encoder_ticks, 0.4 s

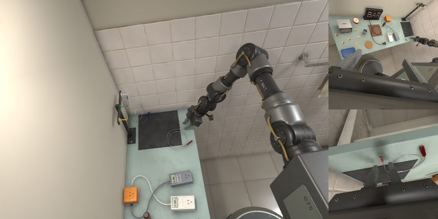R joints 22 100 -76 107 -1 -7 93, 364 -632 28, 57 0 -82, 0 100 0, 28. L joints 16 123 32 142 -28 38 -13, 314 221 482, 35 -58 -73, -54 -76 35, 110. Torso joints 750. Base. Camera 465 38 1065, 0 -62 -79, -99 13 -11
2296,3190,1188,3266,2035,1966,3104,28,2226,3450,2408,3664,1727,2483,1897,110,750,0,0,2048

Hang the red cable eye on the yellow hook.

2290,3166,1182,3246,2046,1962,3095,28,2225,3451,2408,3664,1727,2482,1897,110,750,0,0,2048
